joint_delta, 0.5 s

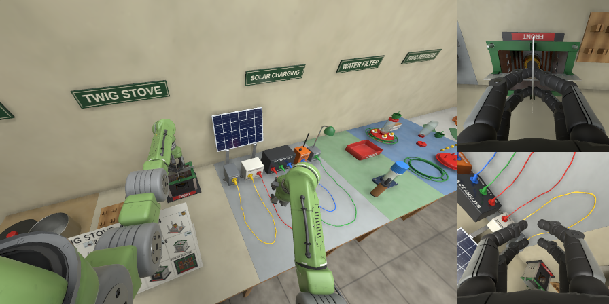R joints -10 -22 72 74 42 -122 -124, 544 -115 221, 41 7 -91, -91 9 -41, 15, tips 18 -16 146, 18 16 146, -18 15 147, -18 -16 147. L joints 19 45 31 19 39 -116 -39, 648 393 159, 0 0 -100, -52 86 -1, 0, tips 19 5 145, 18 -6 146, -18 -6 145, -18 6 145. Torso joints 822. Base. Camera 117 16 816, 73 13 -67, 18 -98 0

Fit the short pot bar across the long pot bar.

R500500500500500500500501t500500500i500500500m500500500r500500500 L500503484502491517491500t500477485i500535474m500534476r500466476 B500500500
